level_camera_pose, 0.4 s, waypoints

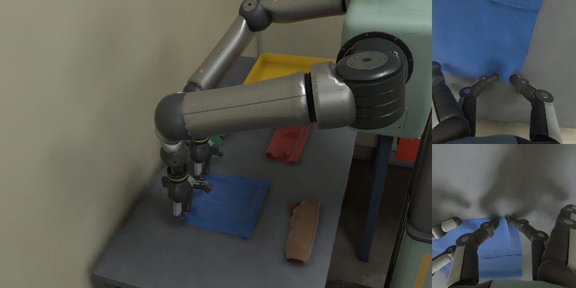R -110 980 1112, 0 100 1, 34 -1 94, 16, tips 0 -17 145, 23 99 132, 0 16 146, -23 103 129. L -164 980 948, 1 100 3, -31 3 -95, 18, tips 0 19 144, 23 -102 129, 0 -17 147, -23 -102 129. Base. Camera 998, -4 61 79, 100 7 0
R472745528500600501534499594016t500500500i500500500m500500500r500500500 L459745487501600503469503405018t500500500i500500500m500500500r500500500 B500500500

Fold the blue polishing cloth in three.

R472745527500600501534499594003t500507500i500504496m500494500 L460745488501600504469504405005t500493501i500499500m500507500
